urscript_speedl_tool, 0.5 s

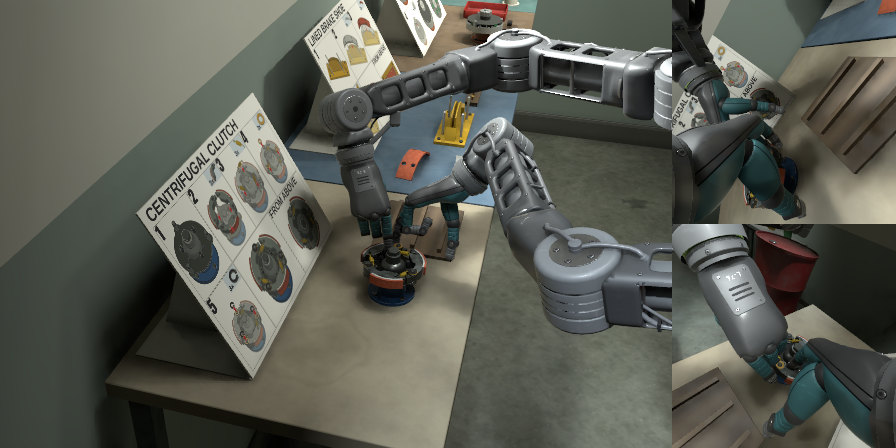R 85 731 1096, 18 96 21, 16 18 -97, 53, tips 15 2 126, 15 97 126, 7 44 64, -11 42 58. L 153 739 1067, -12 95 -29, 93 0 -38, 56, tips 15 2 124, 15 -95 126, 6 -43 74, -10 -40 66. Base. Camera 802, 0 55 84, 100 -1 0

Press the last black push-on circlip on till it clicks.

speedl(in_tool([0.001, 0.006, -0.006, 0.00, 0.00, 0.00]), a=5) # right
rq_move(91) # right
set_thumb([0.000, -0.018, -0.004]) # right
set_index([0.000, 0.017, -0.005]) # right
set_middle([0.000, 0.000, 0.012]) # right
set_ring([0.002, -0.005, 0.015]) # right
speedl(in_tool([0.000, 0.000, 0.000, 0.00, 0.00, 0.00]), a=5) # left
rq_move(106) # left
set_thumb([0.000, 0.000, 0.000]) # left
set_index([0.000, 0.000, 0.000]) # left
set_middle([0.000, 0.000, 0.000]) # left
set_ring([0.000, 0.000, 0.000]) # left
set_base([0.000, 0.000, 0.000])
